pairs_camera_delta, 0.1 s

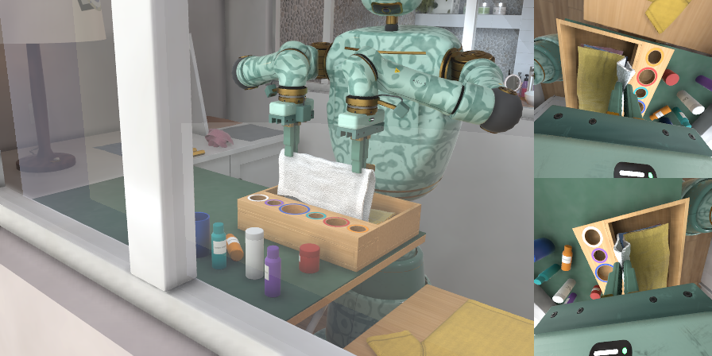R 58 -64 1313, 0 95 30, 66 -22 71, 6. L 199 -25 1193, 0 95 30, -67 22 -71, 5. Base. Camera 517, 1 -95 -30

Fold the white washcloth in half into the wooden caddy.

R: position x=-1 y=+8 z=+3 rotation rx=+0.0 ry=-0.1 rz=+0.0 grip=+1 | L: position x=-1 y=+8 z=+3 rotation rx=-0.1 ry=+0.0 rz=+0.0 grip=+1 | base forward=+0 left=+0 turn_left=+0.0
